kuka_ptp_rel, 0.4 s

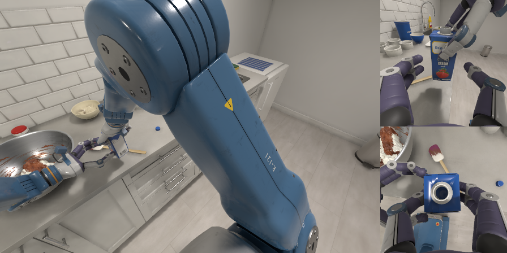R joints 152 -13 106 44 -17 51, 642 -144 169, 52 9 -85, 17 -99 0, 49, tips 0 -35 145, 12 31 146, -12 31 146. L joints 120 -13 83 106 -74 -53, 633 -92 150, 17 -97 -17, -98 -18 1, 80, tips 0 49 146, 12 -48 147, -12 -48 147. Torso joints 746. Camera 140 -58 614, 52 -52 -68, -70 -72 1

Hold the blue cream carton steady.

R: PTP_REL {A1 0.03, A2 -0.13, A3 0.00, A4 0.08, A5 -0.04, A6 0.02}
R: GRIP(34.1)
L: PTP_REL {A1 -2.08, A2 -4.43, A3 -4.71, A4 3.65, A5 2.05, A6 2.26}
L: GRIP(48.2)
L: SET_thumb({thumb_x 0.0, thumb_y -17.9, thumb_z 0.1})
L: SET_index({index_x 0.0, index_y 18.1, index_z 0.1})
L: SET_middle({middle_x 0.0, middle_y 18.1, middle_z 0.1})
